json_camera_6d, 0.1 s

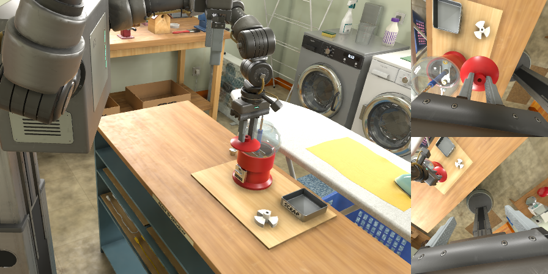R 15 -184 841, -8 87 49, 7 49 -87, 110. L 124 -3 1210, -8 87 48, -83 21 -52, 26. Base. Camera 828, 8 -87 -49
{"right": {"position": [0.015, -0.184, 0.841], "rotation": [0.994, 0.037, 0.105, 0.073, 0.492, -0.868], "gripper": 0.110}, "left": {"position": [0.124, -0.003, 1.210], "rotation": [0.559, 0.441, -0.702, -0.825, 0.215, -0.523], "gripper": 0.026}, "base": [0.000, 0.000, 0.000]}

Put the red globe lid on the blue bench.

{"right": {"position": [0.015, -0.183, 0.841], "rotation": [0.994, 0.037, 0.105, 0.073, 0.492, -0.867], "gripper": 0.110}, "left": {"position": [0.105, 0.045, 1.204], "rotation": [0.559, 0.440, -0.703, -0.825, 0.213, -0.523], "gripper": 0.021}, "base": [0.000, 0.000, 0.000]}
